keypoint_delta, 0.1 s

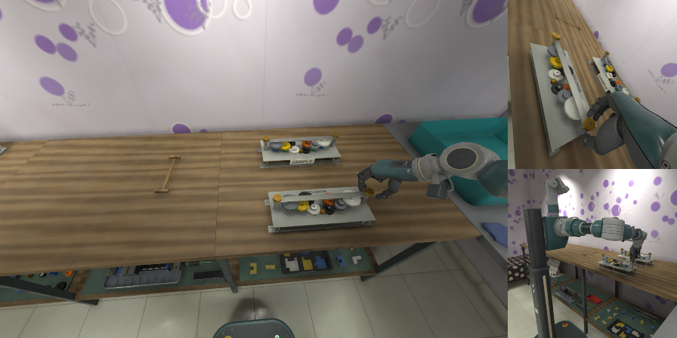R 357 476 336, 0 100 0, -71 0 70, 32, tips 15 24 124, 24 70 125, 6 71 125, -10 41 66, -22 39 60. Base. Camera 586, 0 74 67, 100 0 0

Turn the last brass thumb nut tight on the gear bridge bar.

R500500501517500518484500482t500499500i500500500m500500500r500500500l500500500 B500500500
